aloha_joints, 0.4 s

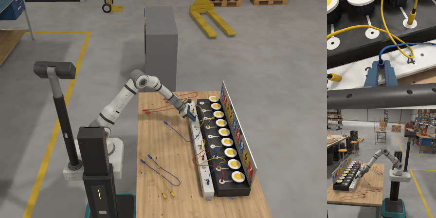R joints 58 42 98 -82 29 115, 332 -630 76, -14 -69 -71, -98 19 0, 11. Torso joints 550. Base. Camera -1344 -327 1480, 79 -4 -62, -4 -100 1
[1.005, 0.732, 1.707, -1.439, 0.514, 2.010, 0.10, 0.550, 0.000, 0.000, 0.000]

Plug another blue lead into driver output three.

[1.004, 0.733, 1.706, -1.439, 0.515, 2.010, 0.24, 0.550, 0.000, 0.000, 0.000]
